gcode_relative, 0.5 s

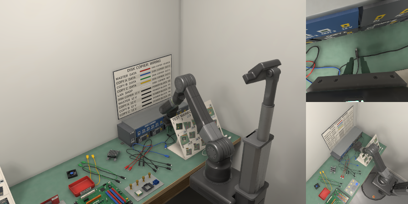R 635 -159 59, 17 -3 -98, -14 -99 0, 20. Base. Camera -664 1061 1189, 69 -57 -44, -65 -76 -4

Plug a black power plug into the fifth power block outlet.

G91 G1 X10.7 Y-1.0 Z-32.4 A0.1 B0.4 C2.7 S19.8
